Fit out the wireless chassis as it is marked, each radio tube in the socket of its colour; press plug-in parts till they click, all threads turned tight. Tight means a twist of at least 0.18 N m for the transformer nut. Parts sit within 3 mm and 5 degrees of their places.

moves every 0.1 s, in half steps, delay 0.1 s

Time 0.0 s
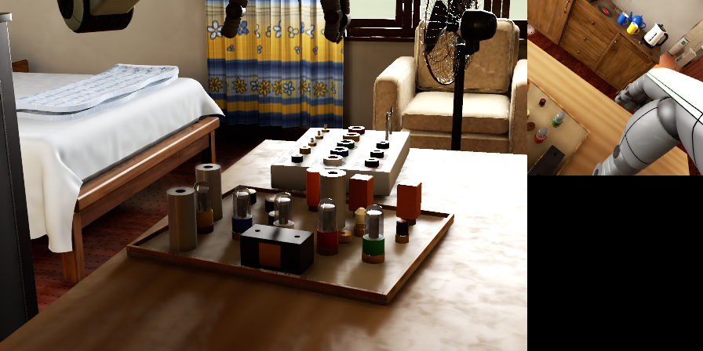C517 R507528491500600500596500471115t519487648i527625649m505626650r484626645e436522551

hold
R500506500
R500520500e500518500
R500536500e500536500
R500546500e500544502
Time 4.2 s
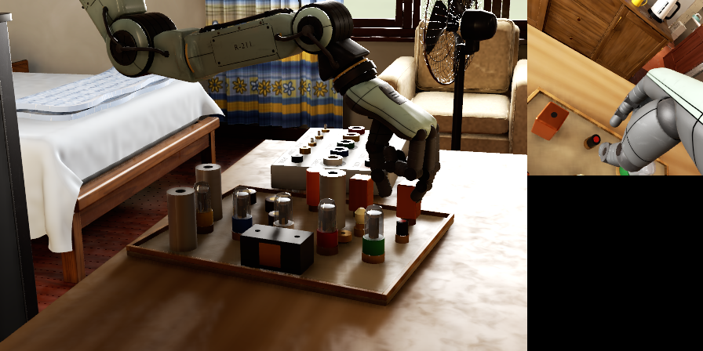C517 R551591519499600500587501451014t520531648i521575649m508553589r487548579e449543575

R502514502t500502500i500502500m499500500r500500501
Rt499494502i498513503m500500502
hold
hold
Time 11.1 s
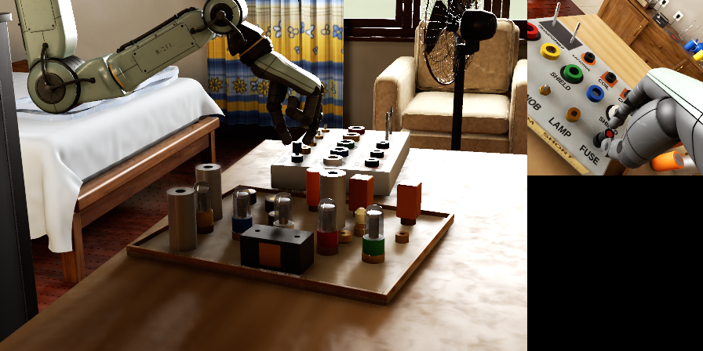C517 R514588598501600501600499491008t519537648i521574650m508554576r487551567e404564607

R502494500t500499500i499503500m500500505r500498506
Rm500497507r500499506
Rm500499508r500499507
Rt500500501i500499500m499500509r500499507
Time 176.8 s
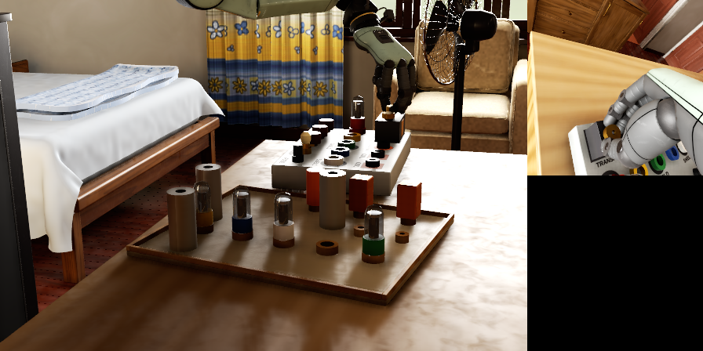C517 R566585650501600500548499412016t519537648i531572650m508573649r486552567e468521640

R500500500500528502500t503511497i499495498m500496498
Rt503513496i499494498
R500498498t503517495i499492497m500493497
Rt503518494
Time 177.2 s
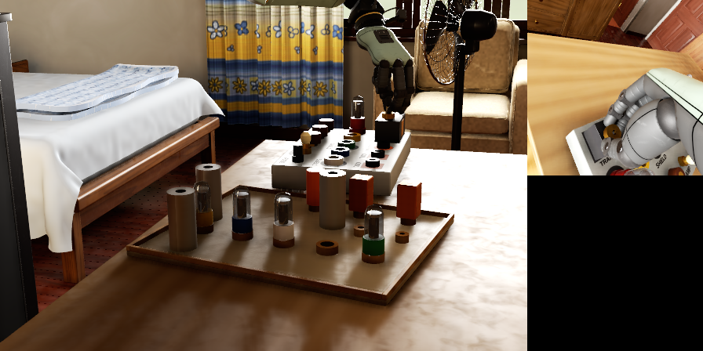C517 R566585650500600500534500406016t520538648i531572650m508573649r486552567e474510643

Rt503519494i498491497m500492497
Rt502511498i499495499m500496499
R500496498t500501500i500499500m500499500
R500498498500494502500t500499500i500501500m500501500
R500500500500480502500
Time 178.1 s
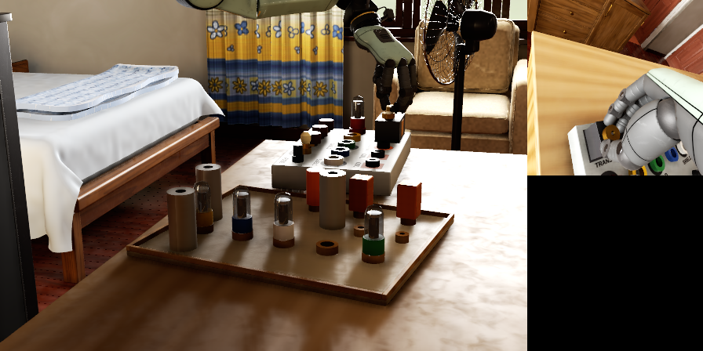C517 R566584650500600500556500417021t520535648i531574650m508576650r486552567e468521640

R498502498500438500500t500497500
R500500498500434500500t500499500i500503500m500501500r500498504
R500500498502432500500m500501501r500497507
R500502498502434500500i500502500r500497508
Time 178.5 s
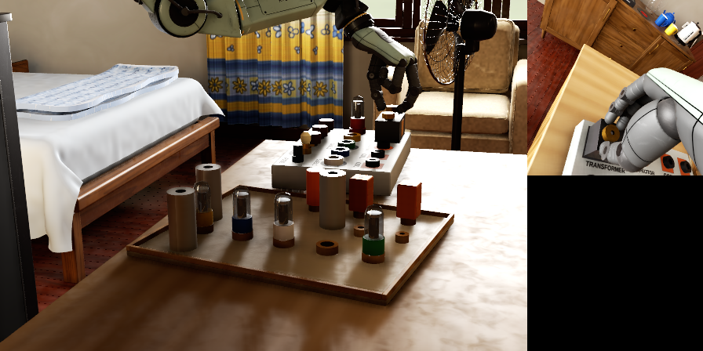C517 R566584650500600499588500453028t520532648i531578650m508579649r487550570e458533632

R500502500502436500500i500501500r500499507
R500502500502438500500r500500505
R500500498502440500500
R500500498502440500500
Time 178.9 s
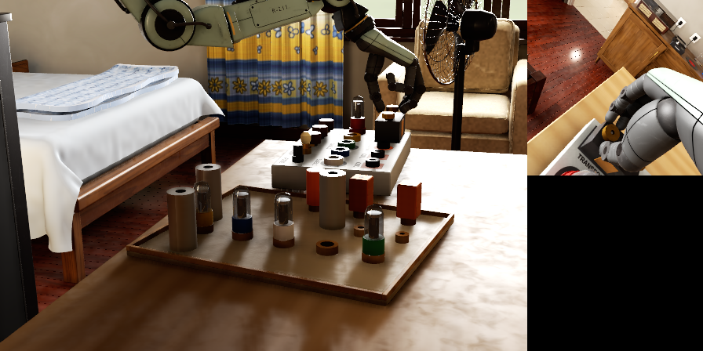C517 R566585650500600499600500500029t520532648i531580650m508580650r487548579e453538624

R500500500502440502500r500500501
R500502500502442502500
R502500500502442502500
R500502500500440502500
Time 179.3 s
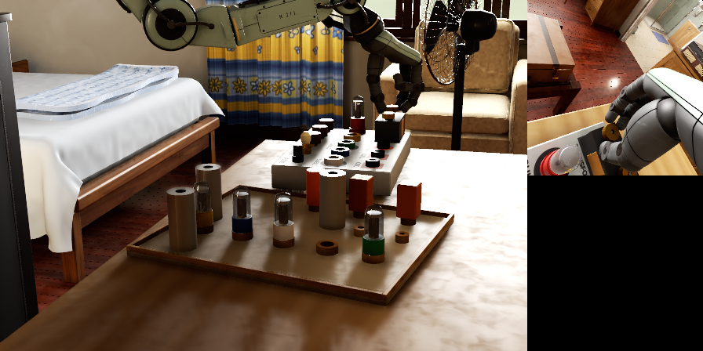C517 R566585649501600499590500544029t520532648i531580650m508580650r487548580e455537619

R500500500500436502500
R500500500502436502500
R502500500502436502500
R500500500502440502500i500499500m500498500
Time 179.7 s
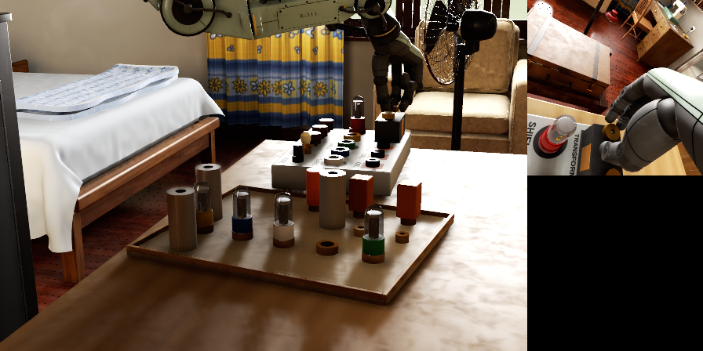C517 R566585650501600500559500581029t520532648i531580650m508580650r487548580e464530615

R500498500500450502500t500503500i500496500m500495500
R500498500500460502500
R500498500500466500500t500503501i500496500m500496500
R500498498500470500500t500503501i500497500
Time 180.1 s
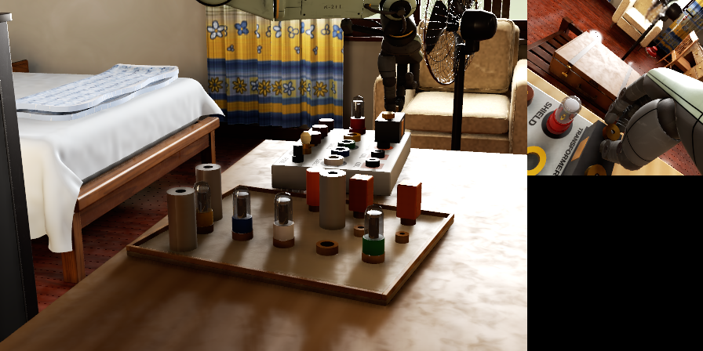C517 R566585650500600500526500597022t520535648i531576650m508575650r487548580e477517613

R500500498500482502500t500503500m500499500
R500500498500498500500t500503499i499499500m500498499
R498500498500516500500t500509497i499495498m500494497r500500497
R498500500500530500500t501512496i498493498m500493497r500500496
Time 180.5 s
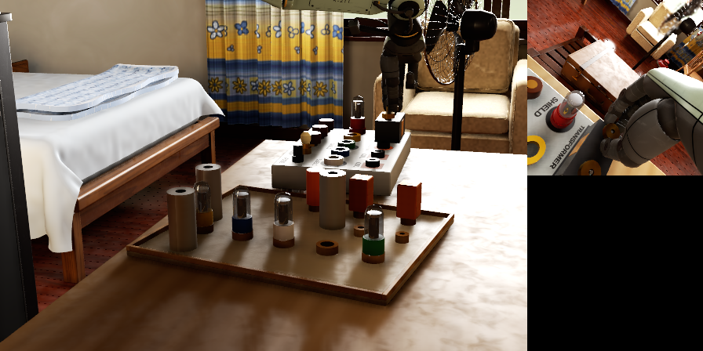C517 R566585649500600500517500599019t520537649i531575650m508575650r487548580e482509613

R500500500500534500500t501512496i499493498m499492497
R500500500500536500500t502511497i499495498m499493497r500500497
R500498500500544500500r500500497
R498498500500554500500i499495498m500495498r500500497
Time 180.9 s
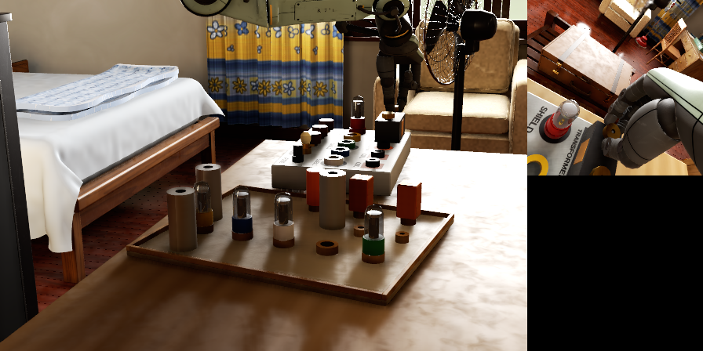C517 R566585649500600500543500590016t519538648i531574649m508573649r487548575e473522613

R498498500500560498500t502512497i499493498m500494498r500501497
R498498500500562498500t502514496i498492498r500501497
R500498500500562500500t503516495i498491498m500492497r500501497
R500498502500560500500i498491497r500501497
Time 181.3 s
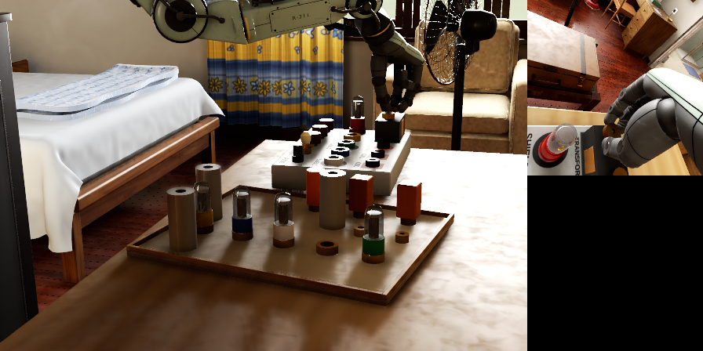C517 R566585649500600500579500561016t519539648i531574650m508573649r487549571e461533616

R500498502500560500500
R500498500498560500500r500501498
R500498500498560498500
R500498502500560498500
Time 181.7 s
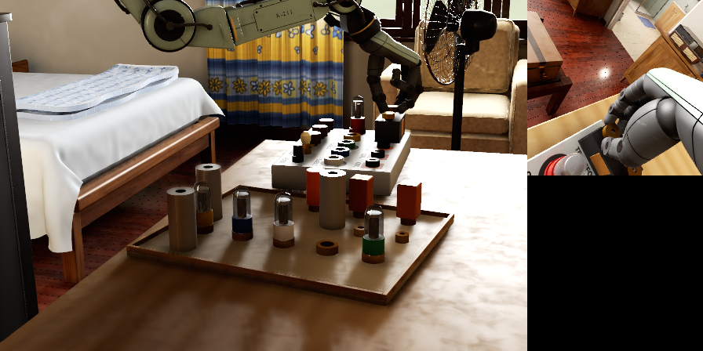C517 R566585650500600500598500520015t519539648i531573649m508572649r486551568e454538620

R500498502500560500500
R502498500498562500500
R502498502498564500500
R500498502500566500500
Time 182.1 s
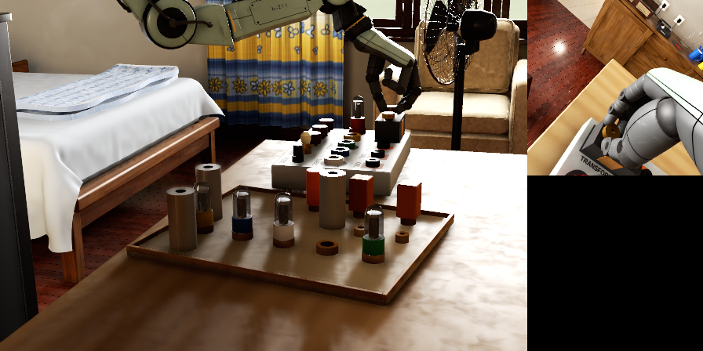C517 R566585650500600500596500473015t519538648i531573649m508572649r486551567e453538626

R502498500500568500500
R502498500498568500500
R502498500498566502500
R502498500500560502500
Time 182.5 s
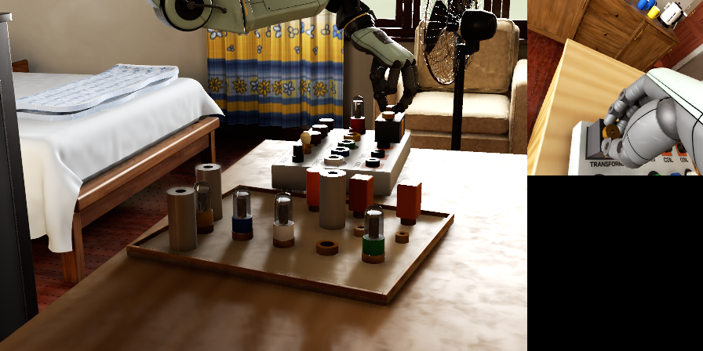C517 R566585650501600500570499429015t519538648i531573649m508572649r486551567e460530634

R502498500500548500500
R502498500498538502500
R502498500498534502500
R502498500500528502500
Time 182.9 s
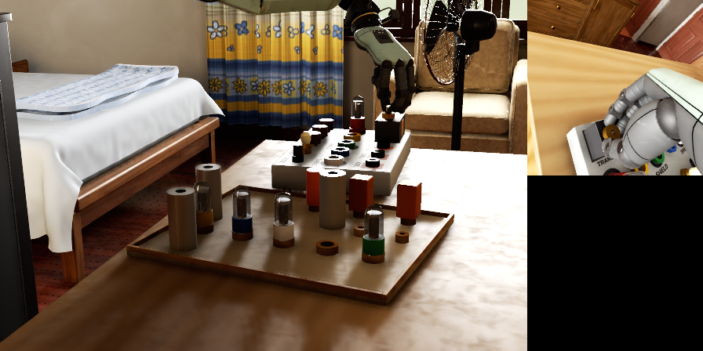C517 R566585650500600499541499409015t518538648i531572649m508572649r486551567e470517641

hold
hold
R500498498500500500500
hold
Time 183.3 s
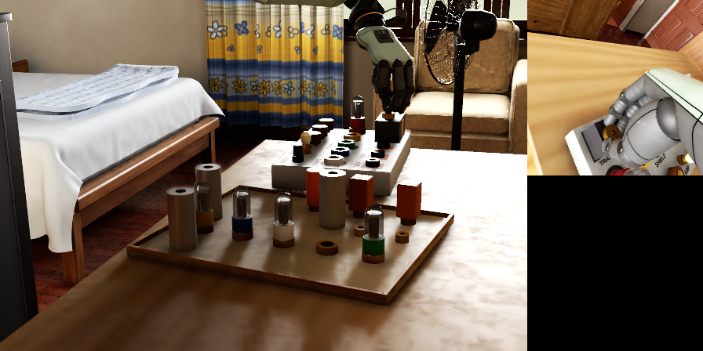C517 R566585650500600500533499405015t518538648i531572649m508572649r486551567e475509644

hold
Rt503510498i499496499m500496499
R502496498500498502500t500501500i500499500m500499500
R502496500500486502500t500499500i500501500m500501500
R500498500502470502500
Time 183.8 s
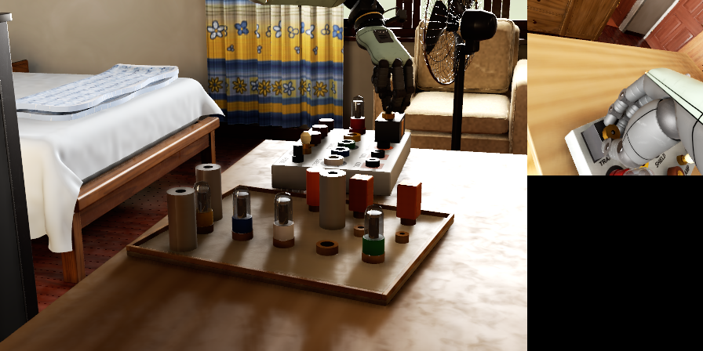C517 R566585650500600499533499406017t518537648i531573649m508572650r486551567e475510644

R498502498502464502500t500500499i500502499m500501499
R498504498500462500500i500502500
R498502498500452500500t500497499i500504500m500503499
R500502498500442500500i500503501m500504500
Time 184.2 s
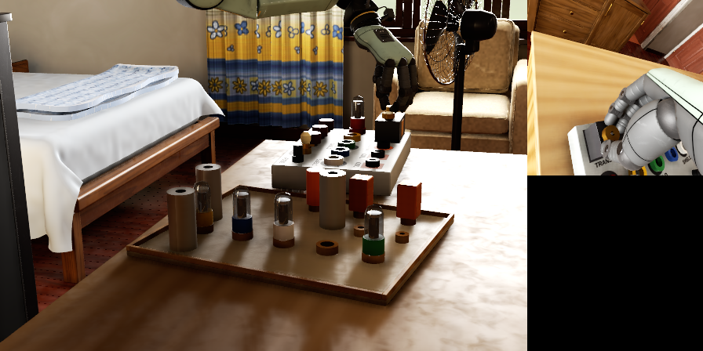C517 R566584650500600500555500417021t518535648i531574649m508574649r486551567e467522639

R500502498500436500500t500498500m500503500
R498500500502432500500i500501501m500503501r500498505
R498500498502432500500t501500501i500502500r500499506
R500502498502436500500i500502500r500500508
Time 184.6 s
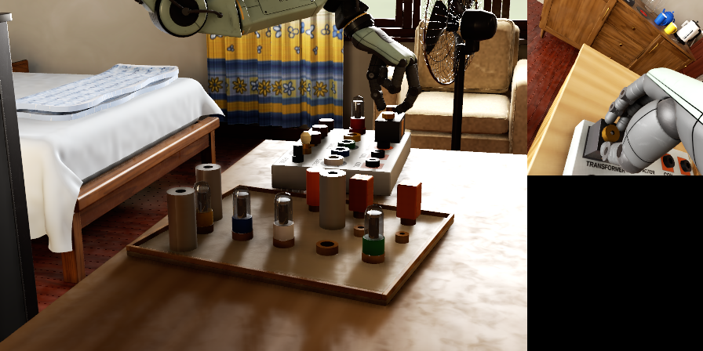C517 R566584650500600499588500452027t518532648i531578650m508578649r487550569e457534631

R500502500502438500500r500499507
R500502500502440500500r500499505
R500502498502440500500r500499503
R502500498502440500500
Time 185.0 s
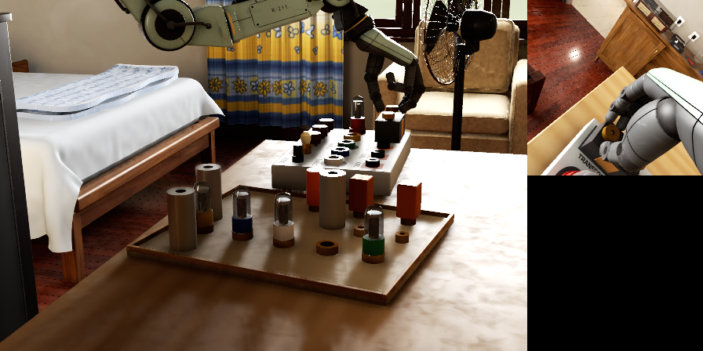C517 R565585650500600499600500499028t519532648i531579650m508579650r487549578e453538624

R500500500500440502500
R500500500500440502500
R502500500502440502500
R500502500502440502500
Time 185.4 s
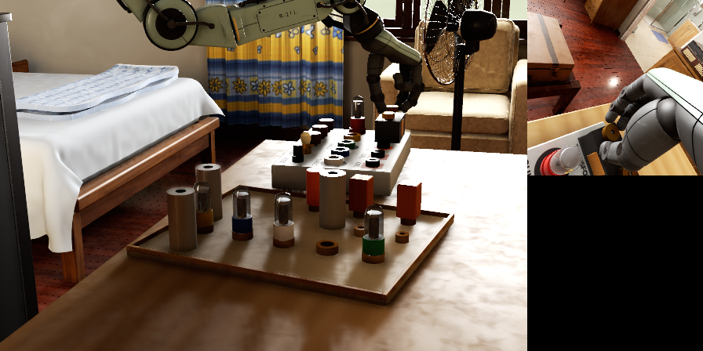C517 R566584650501600499590500544028t519532648i531580650m508579650r487548579e456537618

R500500498502438502500
R500500498502438502500
R502500500502438502500
R502500500500442502500t500502500i500498500m501498500
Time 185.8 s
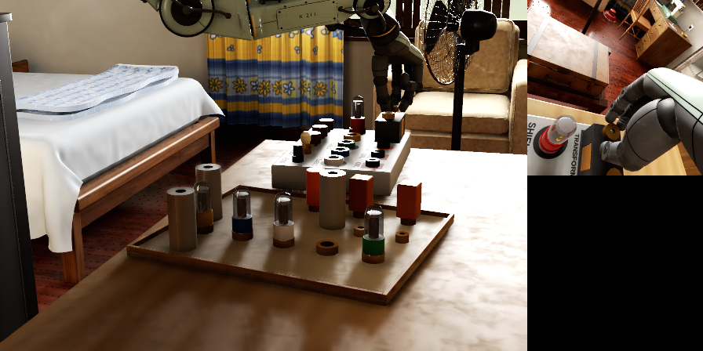C517 R566585649501600500560500580028t519532648i531580650m508579650r487548579e465529614

R500498500500454500500t500504500i500496500m501496500
R500498500500464500500t500504500i500496500m500496500
R500498500500468502500t500504500i500496500m500496500
R500496498500472502500t500499500i499500500m499500500
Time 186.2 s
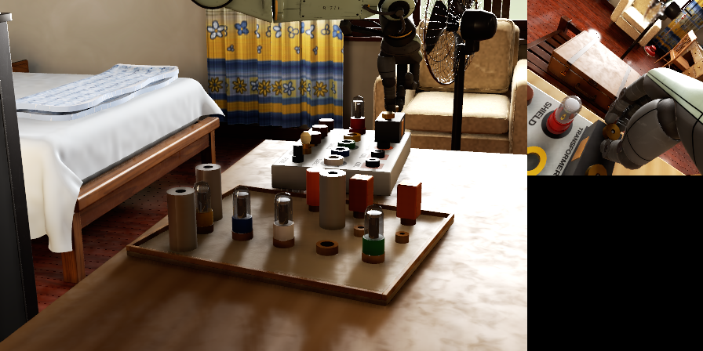C517 R566585650501600500527500596022t519536648i531576650m508576650r487548579e477517613

R500498498500484500500t501507498i499497499m500497499r500500499
R500502500500500500500t501515496i499493498m500493497r500500496
R500500500500518500500t502518494i499491497m500491496
R498500500500528500500t502517495r500500496
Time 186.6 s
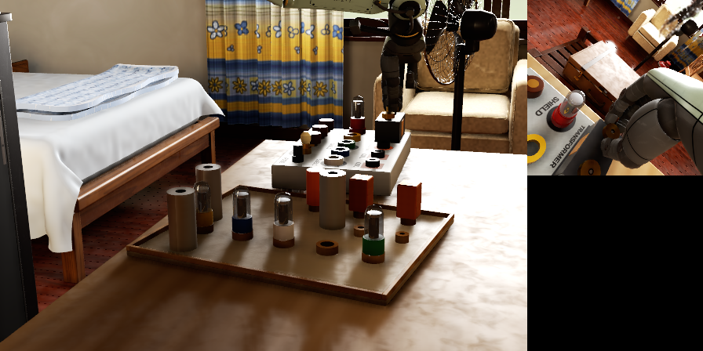C517 R566585649500600500515500599018t520538648i530575650m508575649r487548578e483509613

R498500500500532500500t502517495i499491498m499491497r500500497
R500500500500534500500r500500497
R498500500500544500500r500501497
R498500500500554500500t503517495i498491497m500493497r500501497
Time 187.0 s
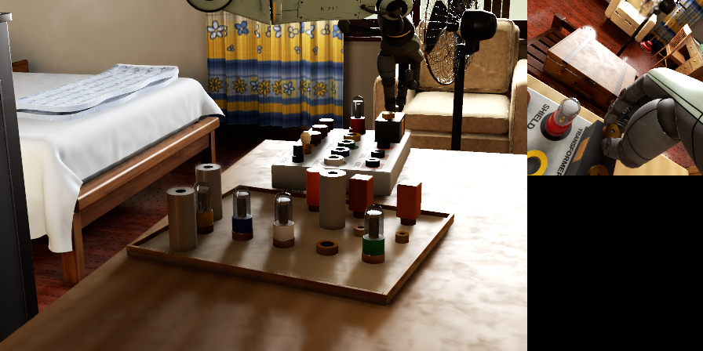C517 R566585649500600500538500593016t519539648i531574650m508573649r487548573e474521613

R498500502500560498500
R498500502500562498500t504517495r500501497
R500500502500562500500
R500500502500562500500
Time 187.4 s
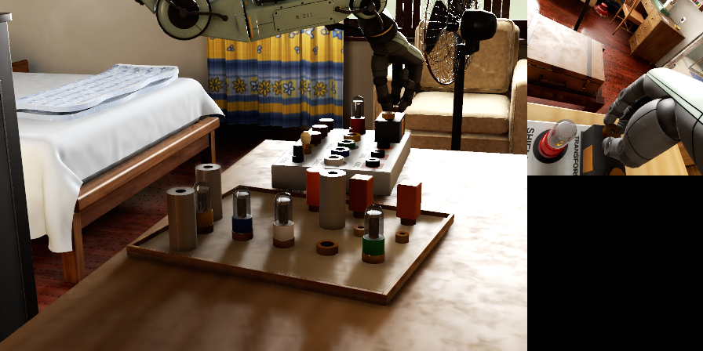C517 R566585649500600500574499567015t518539648i531573650m508573649r487550570e461533616

R500500502498560500500t504516495r500502499
R500500502498560500500
R500500502498560498500
R502500502498560498500
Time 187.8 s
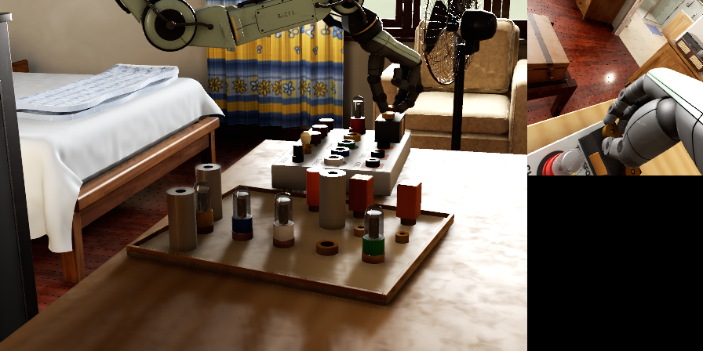C517 R565585650500600501596500526015t518539648i531573650m508573649r487552568e454538620

R502500502500560500500
R502500500500562500500t505516495m500494498
R502500502498562500500
R502500502498564500500
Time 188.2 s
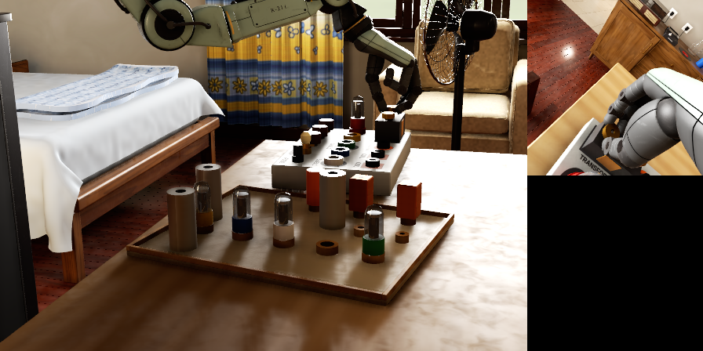C517 R565585650501600501598500480015t519539648i531573650m508572649r487552567e453538626

R502500500498568502500
R502500500498568502500
R502500500498564500500
R502500500498560502500
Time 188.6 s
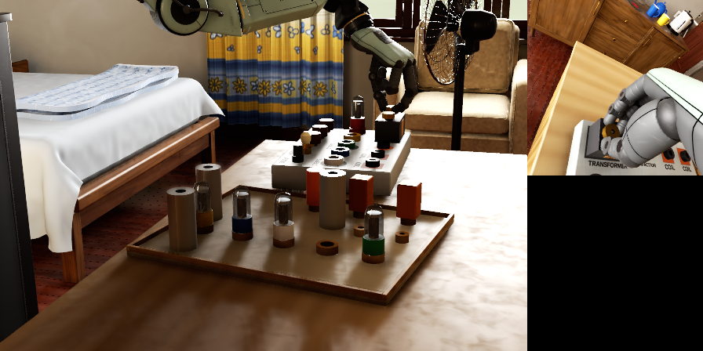C517 R565585650501600501576500435015t520539648i531573649m508572649r487552567e459531634

R502500500498550502500
R504500499498538502500
R502500500498534502500
R502498498498532502500
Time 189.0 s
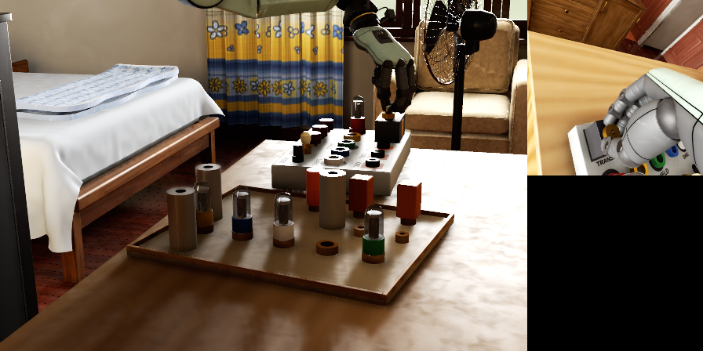C517 R566585650501600500546500411015t520538648i531572649m508572649r487552567e469518641

R502498498500520502500
R502498498500508502500
hold
hold
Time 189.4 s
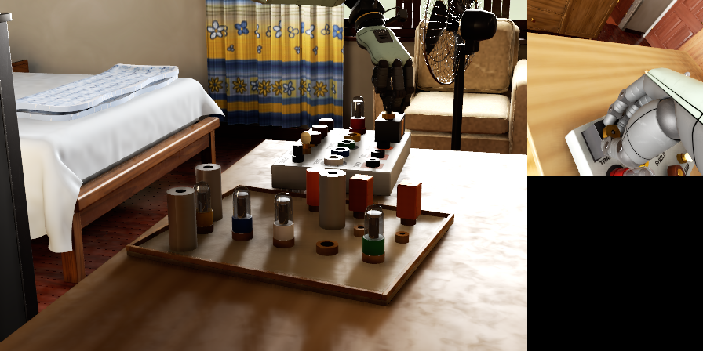C517 R566585650500600500531500405015t520538648i531572649m508572649r487552567e475509644

Rt502514496i498494498m500496498
R502498498500498500500t501506498i499498499m500498499
R502498498500484500500t500499500i501500500m500501500
R502498498500472500500i500501500
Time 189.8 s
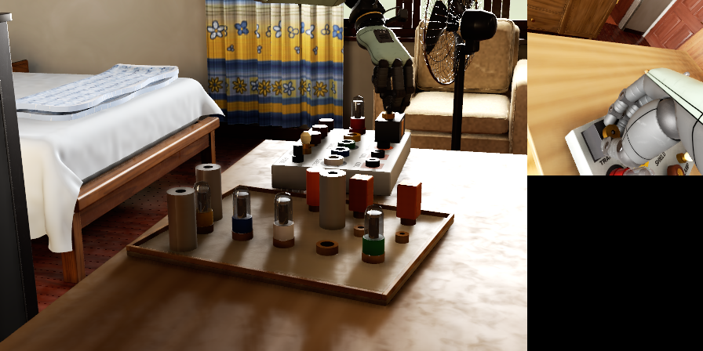C517 R566585650500600500531500405016t520538648i531573649m507573649r487552567e475509644

R500498498500466502500i500501500m500501500
R500502498500464502500t500501500i500502500m500501500
R500502498500454500500t500499500i500503500m500502500
R498502498500442500500t499497499i500504500m500504500
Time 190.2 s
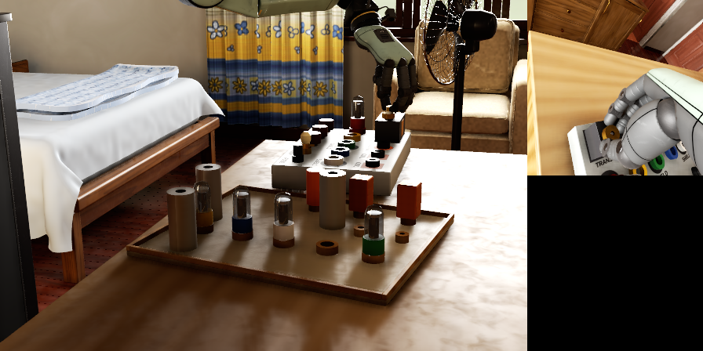C517 R566584650500600500553500415020t521535649i531574649m507574649r487552567e467521639

R497502496500434500500m500503500
R498500498500432500500
R498500498500432500500i500501500m500502500r500498505
R500502500502434500500t500500501i500502501r500499506
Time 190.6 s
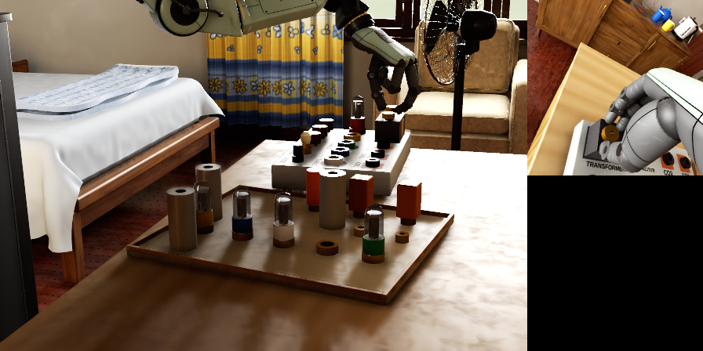C517 R566584650500600499586500449026t520533648i531578649m507578649r487552567e457533631

R500502500502436500500m501502500r500499506
R500502498502438500500t500500501r500499506
R500502498502440500500r500498505
R502500500502438500500r500498504
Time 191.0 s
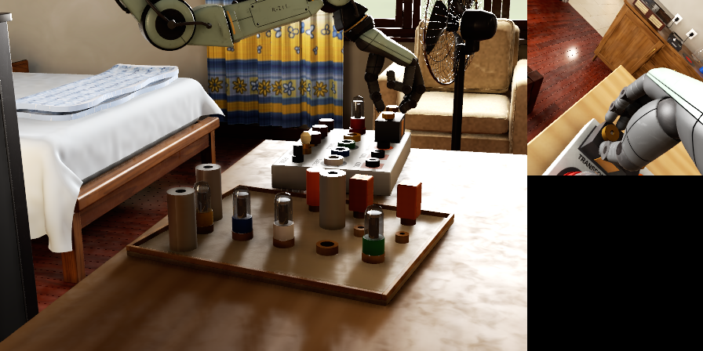C517 R565585650500600499600500497029t520532649i531580650m508580649r487550575e453538624

R502500500500438500500
R500500498500440502500
R500500500502440502500r500500501
R500502500502438502500
